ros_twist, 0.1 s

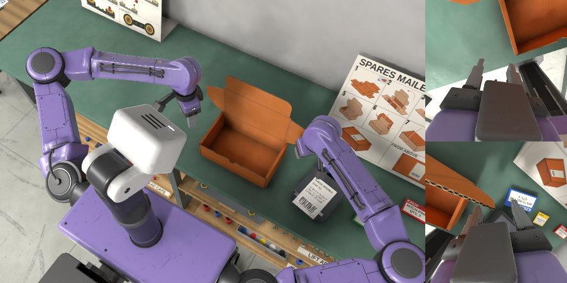R 537 -192 125, 29 8 -95, 67 -73 14, 64. L 437 174 163, 2 3 -100, -56 -83 -4, 50. Base. Camera -56 -247 1131, 41 28 -87, 52 -85 -3

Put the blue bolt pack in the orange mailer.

right_twist: {linear: {x: 0.082, y: -0.153, z: -0.060}, angular: {x: -0.37, y: 0.38, z: 1.66}}
right_gripper: {position: 0.074}
left_twist: {linear: {x: 0.000, y: 0.000, z: 0.000}, angular: {x: 0.00, y: 0.00, z: 0.00}}
left_gripper: {position: 0.050}
cmd_vel: {linear: {x: 0.000, y: 0.000}, angular: {z: 0.00}}
